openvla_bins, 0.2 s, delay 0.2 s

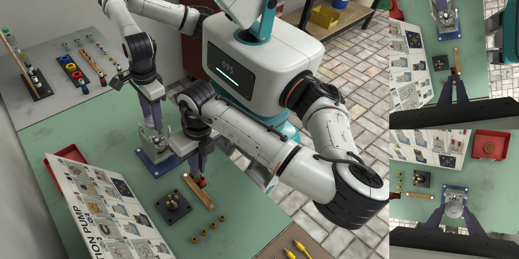R -132 -31 834, 1 65 76, -60 -60 52, 57. L 8 108 712, 1 65 76, 80 -47 38, 11. Base. Camera 815, -1 -65 -76

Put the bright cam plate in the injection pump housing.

128 137 139 128 128 128 94 128 128 128 128 128 128 0 128 128 128
